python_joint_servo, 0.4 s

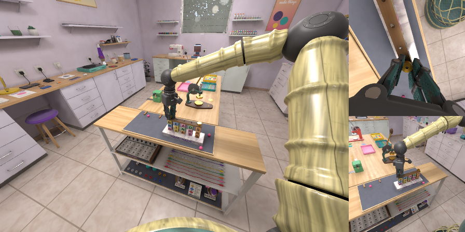R joints 133 30 46 105 -56 -67 31, 718 -115 157, 0 0 -100, -37 93 0, 21. Torso joints 494. Base. Head -12 36. Camera 136 -19 578, 79 -17 -59, -21 -98 0
arm.servo_j([2.326, 0.518, 0.810, 1.827, -0.975, -1.161, 0.550])
arm.gripper.move(0.021)
torso.move(0.494)
base.move(0.000, 0.000, 0.000)
head.move(-0.209, 0.627)

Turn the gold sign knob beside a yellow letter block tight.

arm.servo_j([2.428, 0.415, 0.649, 1.828, -0.829, -1.051, 1.354])
arm.gripper.move(0.000)
torso.move(0.493)
